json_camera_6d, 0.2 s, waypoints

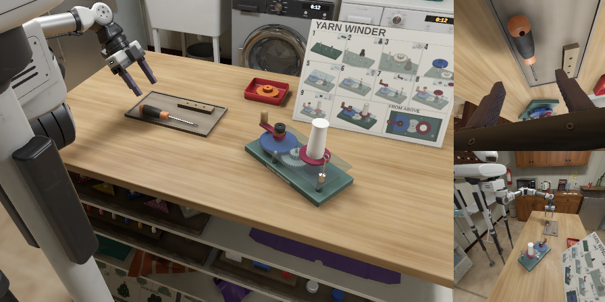R -243 -195 1073, 50 78 38, 41 -59 70, 68. Base. Camera 1470, -1 -77 -64
{"arm": {"position": [-0.243, -0.195, 1.073], "rotation": [-0.766, 0.194, 0.612, 0.405, -0.593, 0.696], "gripper": 0.068}, "base": [0.000, 0.000, 0.000]}

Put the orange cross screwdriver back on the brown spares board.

{"arm": {"position": [-0.244, -0.214, 1.057], "rotation": [-0.767, 0.198, 0.610, 0.403, -0.590, 0.699], "gripper": 0.090}, "base": [0.000, 0.000, 0.000]}
